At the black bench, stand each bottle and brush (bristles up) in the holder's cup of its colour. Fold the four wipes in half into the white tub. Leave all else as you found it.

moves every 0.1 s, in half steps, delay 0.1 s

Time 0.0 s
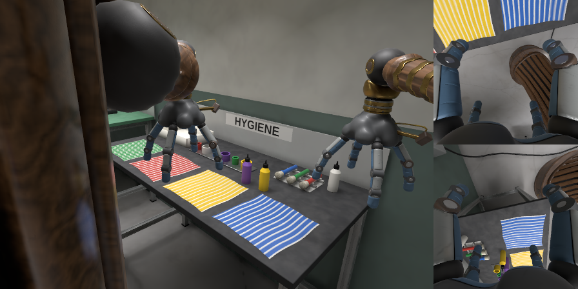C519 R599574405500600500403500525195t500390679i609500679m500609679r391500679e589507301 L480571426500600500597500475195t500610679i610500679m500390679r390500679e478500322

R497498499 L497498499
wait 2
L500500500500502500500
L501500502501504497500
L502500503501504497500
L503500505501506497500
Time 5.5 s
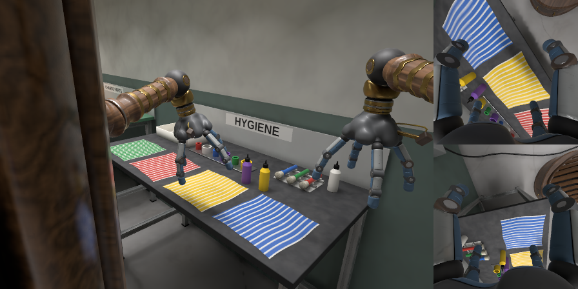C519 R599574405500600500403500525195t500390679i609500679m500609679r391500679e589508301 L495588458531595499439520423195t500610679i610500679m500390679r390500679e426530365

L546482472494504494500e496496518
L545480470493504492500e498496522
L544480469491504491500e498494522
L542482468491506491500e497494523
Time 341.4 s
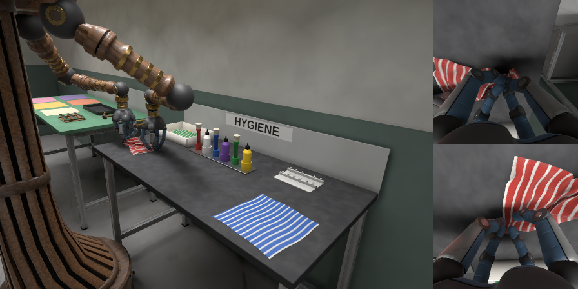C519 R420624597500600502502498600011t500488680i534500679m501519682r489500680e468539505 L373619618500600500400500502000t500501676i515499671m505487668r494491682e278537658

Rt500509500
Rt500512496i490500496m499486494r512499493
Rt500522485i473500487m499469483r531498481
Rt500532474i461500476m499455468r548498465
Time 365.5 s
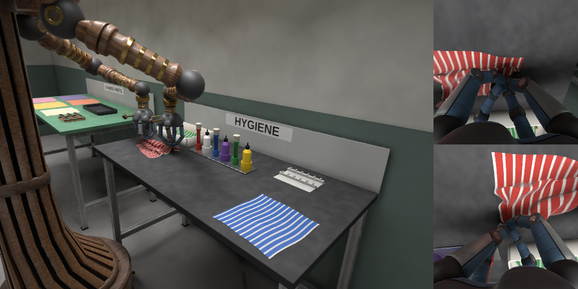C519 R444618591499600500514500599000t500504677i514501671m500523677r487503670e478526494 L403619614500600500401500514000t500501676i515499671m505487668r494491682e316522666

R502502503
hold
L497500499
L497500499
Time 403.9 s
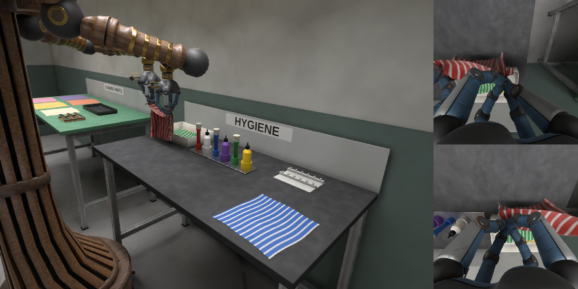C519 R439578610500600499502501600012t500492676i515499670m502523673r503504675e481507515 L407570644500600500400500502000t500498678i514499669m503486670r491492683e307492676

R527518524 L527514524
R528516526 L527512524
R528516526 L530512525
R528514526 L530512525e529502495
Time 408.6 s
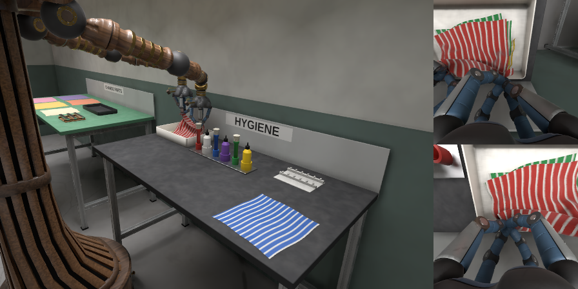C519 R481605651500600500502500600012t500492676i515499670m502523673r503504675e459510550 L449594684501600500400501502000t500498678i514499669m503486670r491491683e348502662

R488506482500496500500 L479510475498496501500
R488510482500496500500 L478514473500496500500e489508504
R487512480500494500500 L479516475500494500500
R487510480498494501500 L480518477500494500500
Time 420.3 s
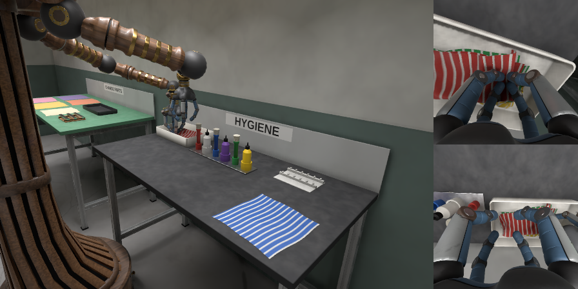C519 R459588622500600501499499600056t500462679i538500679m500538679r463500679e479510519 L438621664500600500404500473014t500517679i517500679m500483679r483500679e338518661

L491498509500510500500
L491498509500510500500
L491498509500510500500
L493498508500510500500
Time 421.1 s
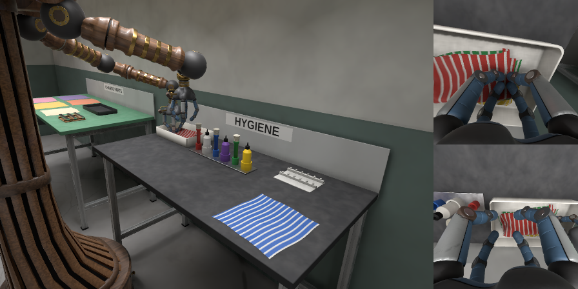C519 R459588622500600501499499600056t500462679i538500679m500538679r463500679e479510519 L435621669501600500401501489014t500517679i517500679m500483679r484500679e335517662

L497498502500504500500
hold
hold
hold
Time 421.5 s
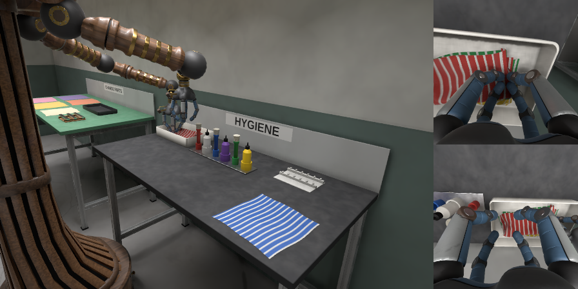C519 R459588622500600501499499600056t500462679i538500679m500538679r463500679e479510519 L435621670501600500400501492014t500517679i517500679m500483679r484500679e335517662

R497498495 L499486498e512488500
R494498494 L499470498
R491496491 L498454497
R490496490 L496446493
R491496489 L491442489500502500500
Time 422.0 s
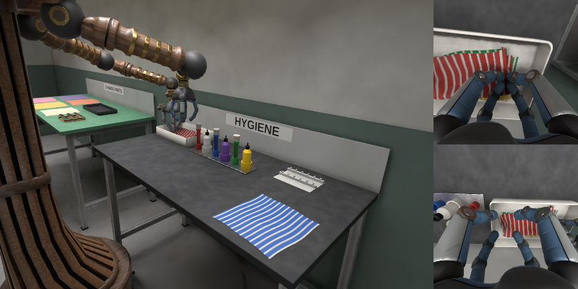C519 R458588621500600501499499600056t500462679i538500679m500538679r463500679e479510518 L435615669501600500400501492014t500517679i517500679m500483679r483500679e334513664

R491496489 L487442484
R490496490e501494502 L484446479500504500500e492472514
R490496490 L483450477498504501500
R491494491 L484454479498504501500
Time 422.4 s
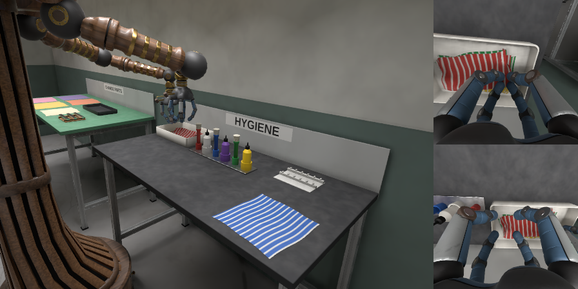C519 R456588619500600501499499600056t500462679i538500679m500538679r463500679e480509517 L432603666501600501400501494014t500517679i517500679m500483679r483500679e330508668

R492496493 L486462483501504502500
R494498494 L490472487
R496498493 L494480490498502501500
L494490494
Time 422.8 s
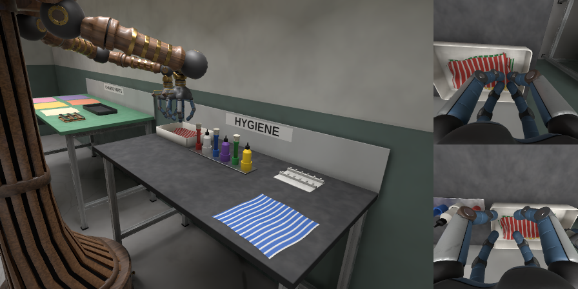C519 R455587618500600501499499600056t500462679i538500679m500538679r463500679e480509516 L430595663501600501400501496014t500517679i517500679m500483679r483500679e327504670

L496496497
hold
hold
hold
R491498489500498500500 L492496486t500502500i502500500m500497500r497500500
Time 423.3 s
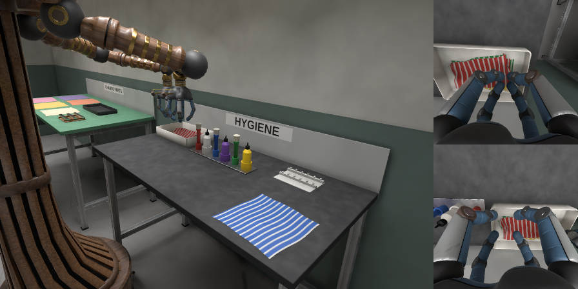C519 R454587618500600500499500600056t500462679i538500679m500538679r463500679e480509516 L429594662500600500400500497014t500517679i517500679m500483679r483500679e326503670

R485498477 L483494473500502500500t500508500i508500500m500492500r492500500
R478498464 L473492460t500513500i513500500m500487500r487500500e487496505
R474498453500502500500 L466488448500502500500t500516500i517500500m500483500r483500500
R465500442 L458486432500504500500t500513500i514500500m500486500r486500500
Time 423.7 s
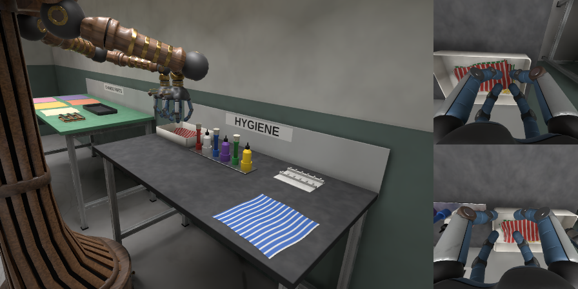C519 R451587612500600501498499600056t500462679i538500679m500538679r463500679e481510513 L425593656500600500400500498034t500527679i526500679m500474679r474500678e323503671

R462500432498504501500e508510457 L452486422500504500500i509500500
R464502426498504501500e508510452 L452488417500504500500
R469504423498504501500e508512448 L457492414499504503500
R471508420498504501500e506514442 L465498412499504503500
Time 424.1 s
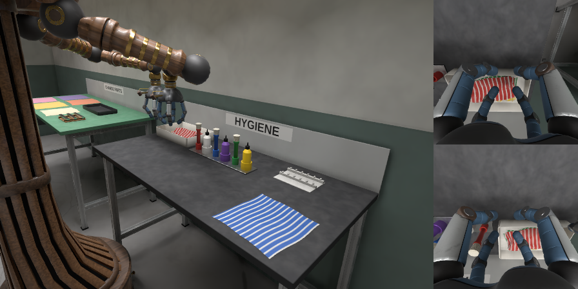C519 R443587597500600501501499600056t500462679i538500679m500538679r463500679e483513502 L415590639501600501400501501055t500538679i537500679m500463679r463500679e317503672

R477510417498504501500e503514436 L474504412498504501500
R485512415e502512430 L480510410498504501500
R491514414498502501500e502510426 L484514410
R493516413e499508425 L490514412500502500500
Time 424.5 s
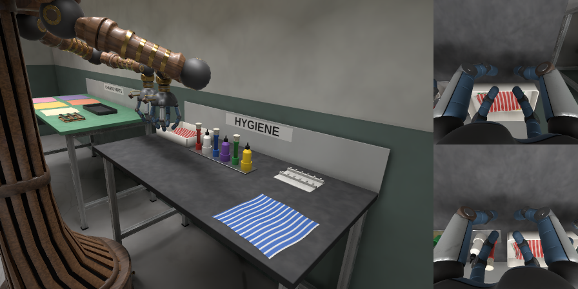C519 R439590579500600501503499600056t500462679i538500679m500538679r463500679e484516487 L409591620501600500400501504055t500538679i537500679m500463679r463500679e319506671

R493516413498502501500e496506422 L490514412
R494516414500504500500e492504420 L490514412498504501500
R494516414 L489514410
R494516414498502501500 L487514411500502500500e547526474
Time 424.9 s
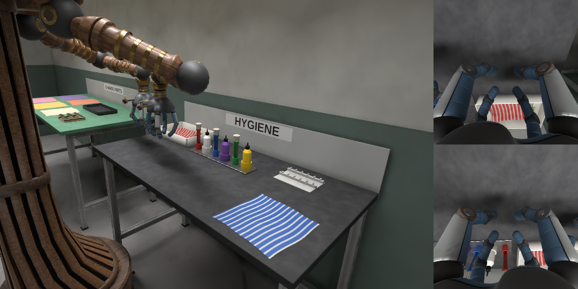C519 R438594560500600501505499600056t500462679i538500679m500538679r463500679e483517468 L408595600500600500400500506056t500538679i537500679m500463679r463500679e327512667

R494516414 L488516413500502500500e549524473
R494516414497502499500 L490516412e549528468
R494516414497504499500 L488514413500502500500e550528466
R492516415 L488514413500504500500
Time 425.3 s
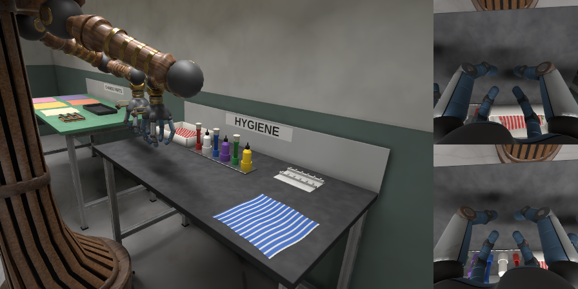C519 R437598541500600501507499600056t500462679i538500679m500538679r463500679e479517448 L406598581500600500400500507056t500538679i537500679m500463679r463500679e338518661

R491514418500502500500 L489514415
R491512427500502500500 L489512426
R492510440498502501500 L489510440499502498500
R496508456 L492508456
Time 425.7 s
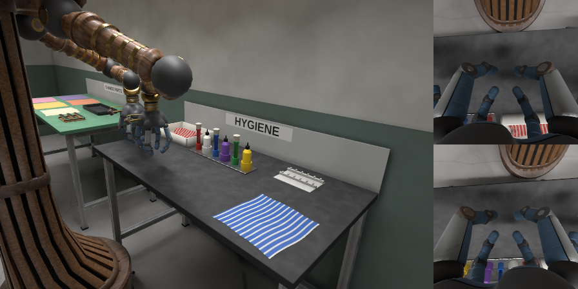C519 R436601524500600501509499600056t500462679i538500679m500538679r463500679e472513429 L404601563500600501400500508056t500538679i537500679m500463679r463500679e348524652

R498504471 L494506469498502501500
R496502484 L496502484
R497500495
hold
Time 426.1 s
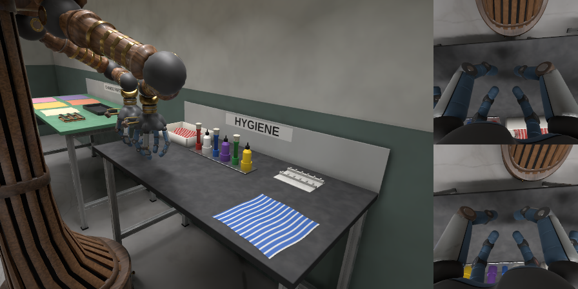C519 R435602518500600500509500600056t500462679i538500679m500538679r463500679e469511422 L403603557500600500400500509056t500538679i537500679m500463679r463500679e352527648

hold
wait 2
R497500502
hold
hold
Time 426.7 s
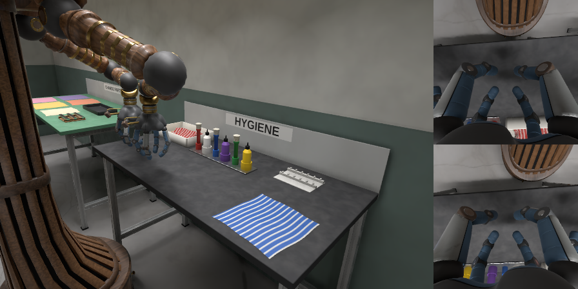C519 R435602518500600500509500600056t500462679i538500679m500538679r463500679e469511422 L403602558500600500400500510056t500538679i537500679m500463679r463500679e352527648

hold
B500499500
B500496500
B500490500
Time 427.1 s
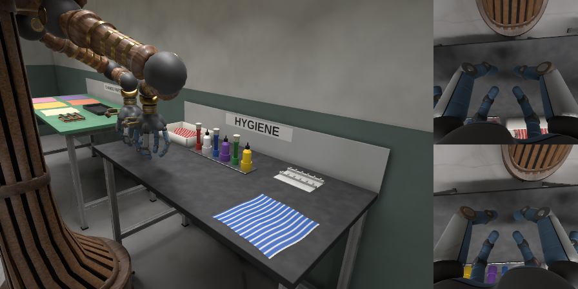C519 R435602518500600500509500600056t500462679i538500679m500538679r463500679e470511423 L403602557500600500400500510056t500538679i537500679m500463679r463500679e352527648

B500485500
B500480500
B500475500
B500470500
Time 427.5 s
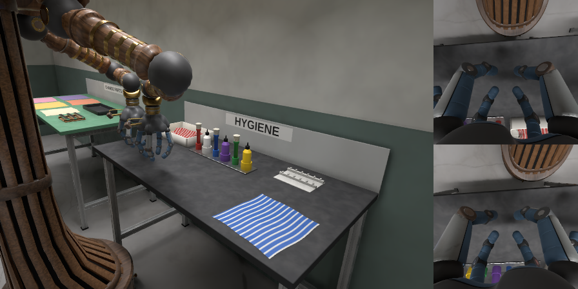C519 R440602513500600500509500600056t500462679i538500679m500538679r463500679e474511418 L408602552500600500400500510056t500538679i537500679m500463679r463500679e356527643

B500466500
B500462500
B499458500
B499455500
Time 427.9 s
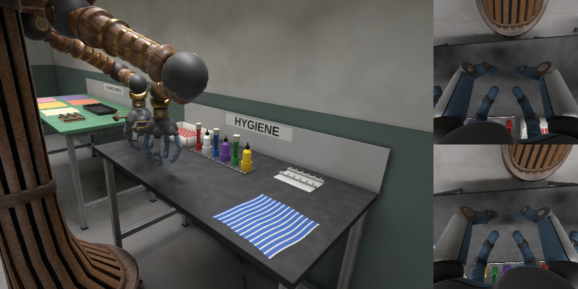C519 R451602502500600500509500600056t500462679i538500679m500538679r463500679e484511407 L419602541500600500400500510056t500538679i537500679m500463679r463500679e366527633

B500451499
B500448499
B500446500
B500444500
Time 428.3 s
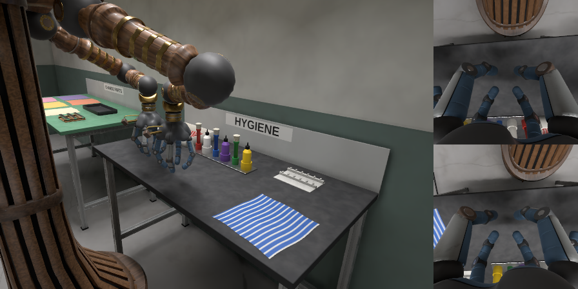C519 R466602486500600500509500600056t500462679i538500679m500538679r463500679e498511392 L434602525500600500400500510056t500538679i537500679m500463679r463500679e381527617

B500442499
B499440499
B499439500
B500439500
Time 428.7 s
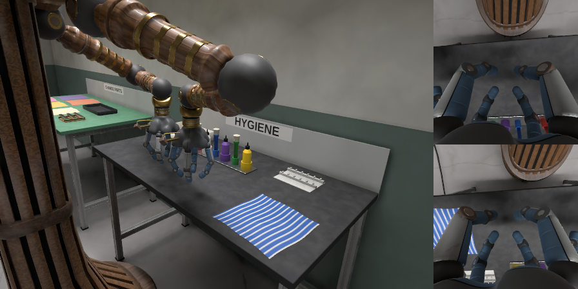C519 R482602469500600500509500600056t500462679i538500679m500538679r463500679e516511373 L450602508500600500400500510056t500538679i537500679m500463679r463500679e399527599

B500439500
B500439500
B499439500
B499441499
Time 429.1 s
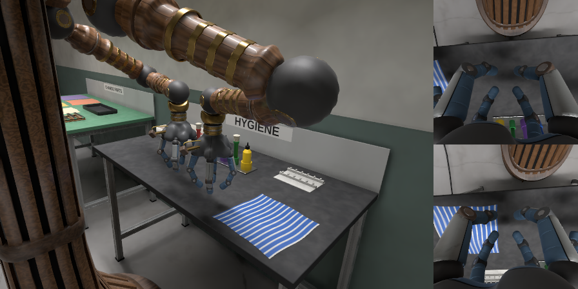C519 R503602447500600500509500600056t500462679i538500679m500538679r463500679e535511354 L471602486500600500400500510056t500538679i537500679m500463679r463500679e418527579

B500443499
B500444500
B500446500
B500450500
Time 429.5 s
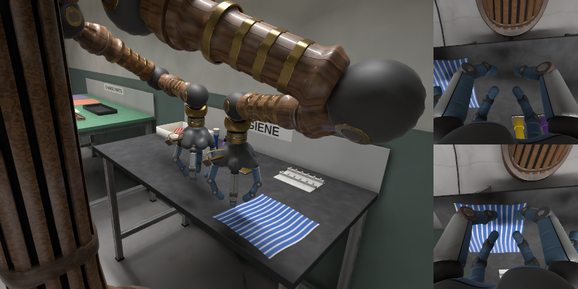C519 R521602429500600500509500600056t500462679i538500679m500538679r463500679e552511335 L488602468500600500400500510056t500538679i537500679m500463679r463500679e436527561

B500453499
R497498502 B499456500
B499460500
B500464500
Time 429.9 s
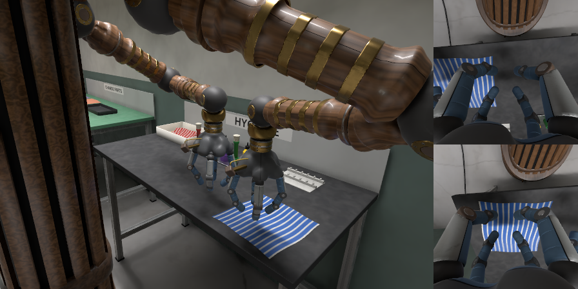C519 R535603414500600500509500600056t500462679i538500679m500538679r463500679e567511319 L503602453500600500400500510056t500538679i537500679m500463679r463500679e450527545

B500468499
B500473500
B500478500
B500482500
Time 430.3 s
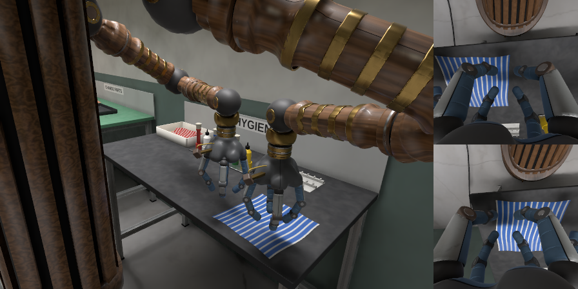C519 R544603404499600500510500600056t500462679i538500679m500538679r463500679e577511309 L512602443500600500401500510056t500538679i537500679m500463679r463500679e460527535

B500487500
B500492500
hold
hold
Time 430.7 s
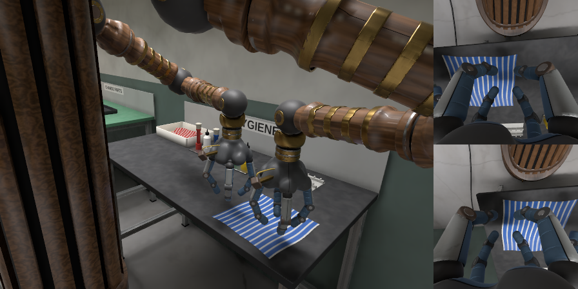C519 R547603400499600500510500600056t500462679i538500679m500538679r463500679e581511305 L515602439500600500401500510056t500538679i537500679m500463679r463500679e464527530

hold
R497508502 L497504502
R498518501 L498512501
R497528504 L497520502
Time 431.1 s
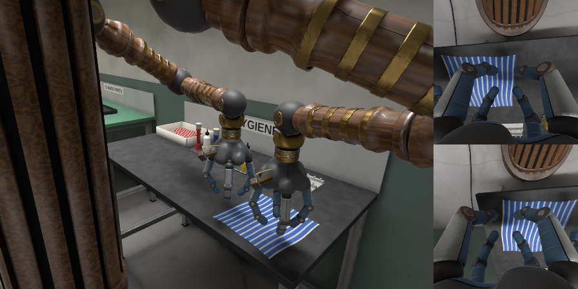C519 R547604401500600500510500600056t500462679i538500679m500538679r463500679e581512305 L515603440500600500401500510056t500538679i537500679m500463679r463500679e464527530

R497536506 L495524503
R495540507 L496526505
R495538507 L495526507
R496538505 L495526507
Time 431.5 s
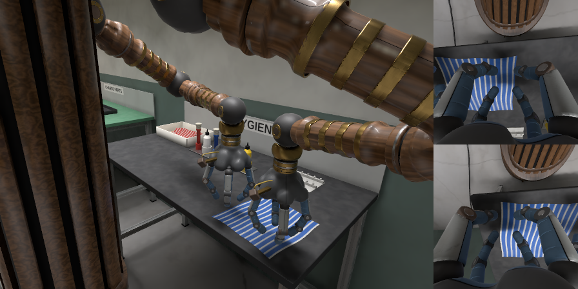C519 R547611402499600500510500600056t500462679i538500679m500538679r463500679e580516306 L515608440500600500401500510056t500538679i537500679m500463679r463500679e463530530

R496538505 L496526505
R497536502 L495524503
R498530501 L496520505500498500500
R497524499 L496516505e497500502
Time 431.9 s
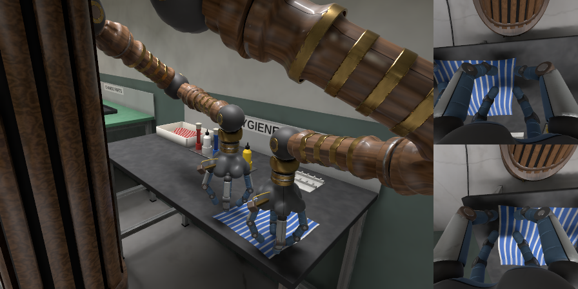C519 R547620403499600500510500600056t500462679i538500679m500538679r463500679e579521308 L514614442500600500401500510056t500538679i537500679m500463679r463500679e460532530

R496520500 L495512503
R498514501 L497510502
R498510501 L497508502
hold
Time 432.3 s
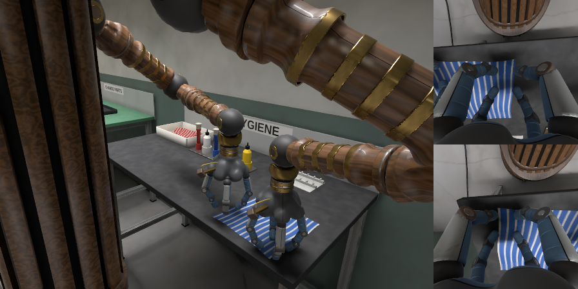C519 R547625403500600500510500600056t500462679i538500679m500538679r463500679e578523309 L514618442499600500400499509056t500538679i537500679m500463679r463500679e460532530

hold
hold
Rt500506500i495500500m500496500r505500500
hold
Rt500506499i495500500m500495500r506500500
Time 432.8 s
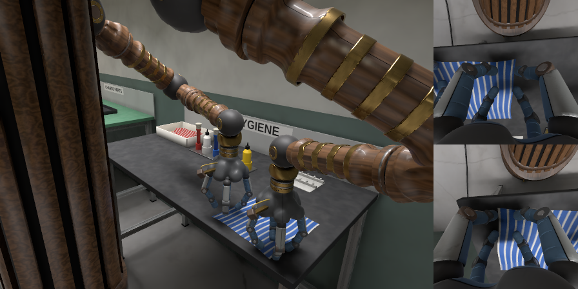C519 R547625403500600500510500600053t500464680i536500679m500537679r464500679e578523309 L514618443500600500400500509056t500538679i537500679m500463679r463500679e459533530

Rt500507499i495500500m500495500r505500500
Rt500506500i495500500m500495500r505500500
Rt500505500i495500500m500495500r506501500
Rt500505500i494500500m500499500r506501500
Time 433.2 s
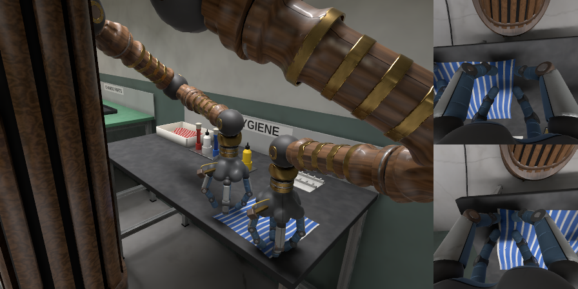C519 R547625403500600501509499600042t500472679i530500679m500533679r470499679e578523309 L514618443500600500400500509056t500538679i537500679m500463679r463500679e459533530

Rt500505500i494500500r506500500
Rt500505500i494500499r506500499
Rt500505500i498500499r507500499
Rt500505500r506500500
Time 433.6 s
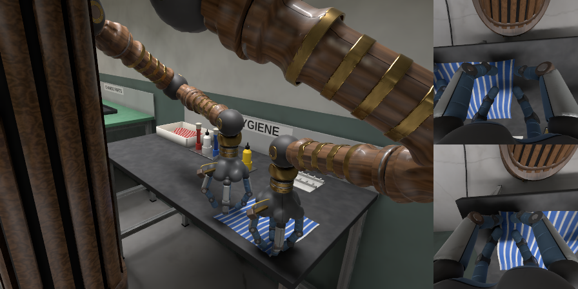C519 R546625403499600501510499600035t500478679i527501680m500533679r477500679e578523308 L514618443500600500400500509056t500538679i537500679m500463679r463500679e459533530

Rt500505500r505500500
Rt500505500r506500500
Rt500505500r506500500
Rt500506500r506500500
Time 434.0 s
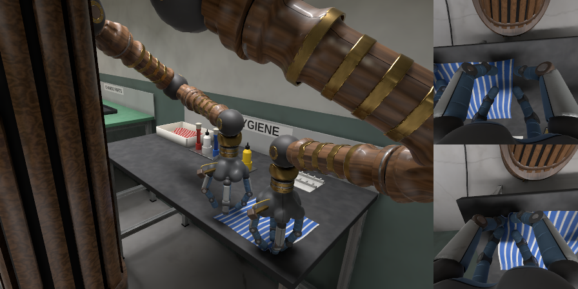C519 R547625403500600500510500600029t500485679i527500679m500533679r482500680e578523309 L514618443500600500400500509056t500538679i537500679m500463679r463500679e460533530

Rt500506500r507500499
R493504499t500506500r508500499
Rt500506500r508500499
Rt500507500r509500498
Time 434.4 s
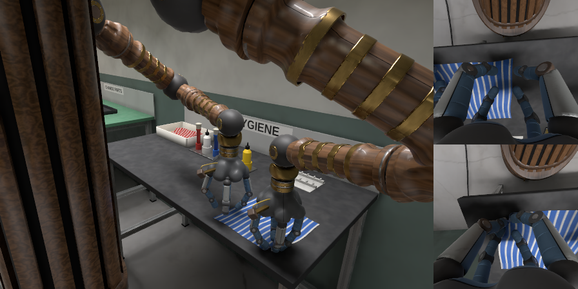C519 R548624403501600500510500600022t500491680i527500679m500533679r486500681e578523309 L514618443500600500400500509056t500538679i537500679m500463679r463500679e459533530

Rt500507500r511500500
Rr512499499
Rt500510495i492500497m500491497r517499493
Rt500524486i475500487m500474487r532499477
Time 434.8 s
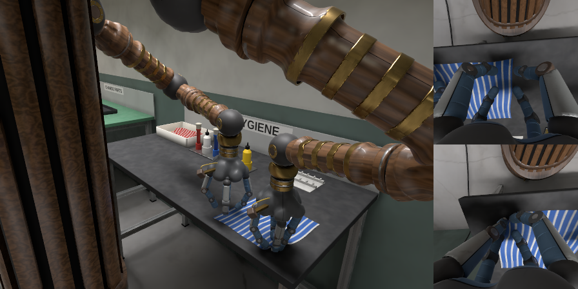C519 R547624403501600500510500600020t500493683i526500679m500533679r488501684e578523309 L514618443500600500400500509056t500538679i537500679m500463679r463500679e459532530

Rt500535477i463500475m500462476r547499461
Rt500537475i466499474m500467477r552498456
Rm499480486r551496458
R490508506501498502500i467496476m498481487r552494459
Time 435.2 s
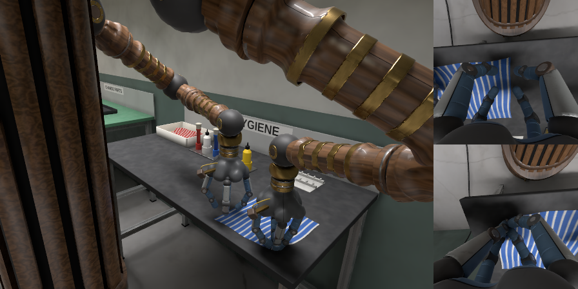C519 R547624402501600499510500600000t500499680i517504675m502511668r490506682e578523309 L514618442500600500400500509056t500538679i537500679m500463679r463500679e459533530

Ri467496476
R490508508r553494459
Rm498480486
hold
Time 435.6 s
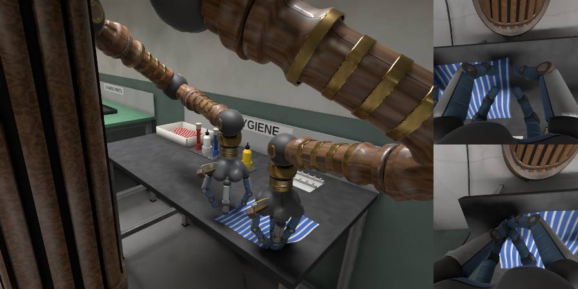C519 R547624403502600499509501600000t500499680i516504675m502511669r490506683e578523310 L514618443500600500400500509056t500538679i537500679m500463679r463500679e459532530

R492510502r553493458
hold
hold
R492510502
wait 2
